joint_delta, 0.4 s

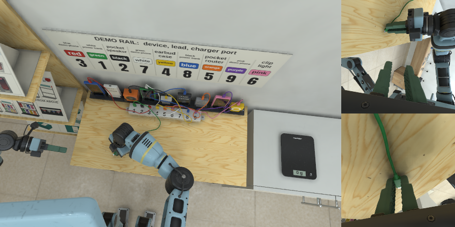R joints 83 10 -76 75 85 -84 -74, 454 39 17, -30 30 -91, -72 -70 1, 11. L joints 65 71 -51 112 130 -61 20, 418 227 175, -1 -86 -51, 0 -51 86, 22. Torso joints 450. Base. Camera 343 -249 1123, 30 4 -95, 12 -99 0

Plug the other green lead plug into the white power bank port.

R604504468619432458560489 L500500500499500500499500 B500500500
